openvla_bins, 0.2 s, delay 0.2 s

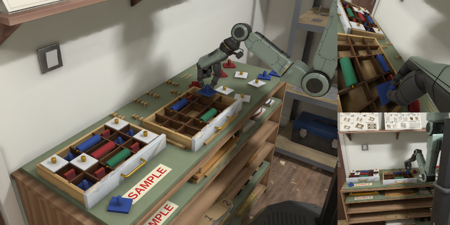R 166 -116 1463, 1 85 53, -100 -3 7, 4, tips 20 40 148, 21 72 150, 8 53 77, -13 51 67. Base. Camera 777, -1 -86 -51

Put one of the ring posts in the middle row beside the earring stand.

127 135 128 128 124 127 0 128 128 128 128 128 128 128 128 128 128 128 128 128 128 128
